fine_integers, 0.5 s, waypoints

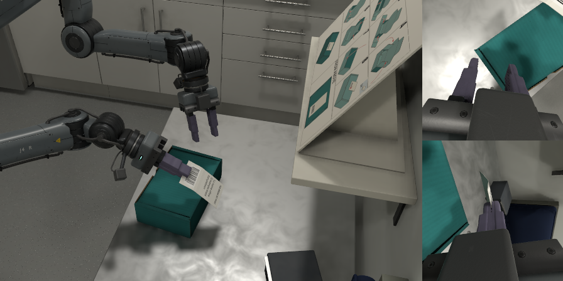R 472 -69 167, 90 8 -43, 42 3 91, 0. L 465 87 156, 30 -30 -91, -71 -71 0, 44. Base. Camera 796 -780 990, -25 69 -68, 94 35 1
47237,-6920,16703,14761,15991,10248,23,46455,8728,15599,26897,-11183,5980,4383,0,0,0

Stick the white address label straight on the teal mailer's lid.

41227,-2215,16703,15259,15194,9749,0,46507,8702,15650,26894,-11180,5993,4383,-1,-13,5
